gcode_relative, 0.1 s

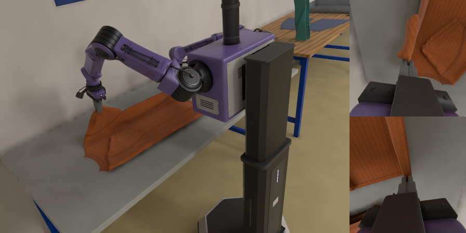R 592 -163 897, 26 0 -97, 97 -1 26, 5. L 599 347 965, 21 0 -98, -98 0 -21, 4. Base. Camera -564 836 1557, 67 -55 -50, -69 -71 -13

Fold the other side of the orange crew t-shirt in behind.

T1 G91 G1 X0.4 Y-0.2 Z-0.3 A0.0 B0.0 C0.0 S6.6
T2 G91 G1 X0.0 Y0.0 Z0.0 A0.0 B0.0 C0.0 S6.0
